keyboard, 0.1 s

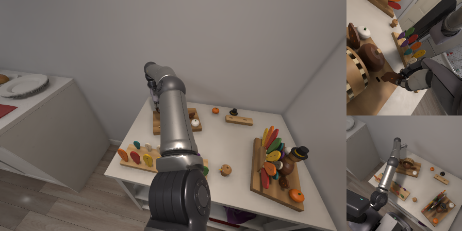R -68 480 528, 0 100 -2, 28 -2 -96, 1, tips 13 33 105, 20 46 105, 5 46 106, -9 36 47. Base. Head -78 45. Camera 1455, 0 71 71, 100 0 0

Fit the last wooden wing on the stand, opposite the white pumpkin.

> d2 f7 e2 x1
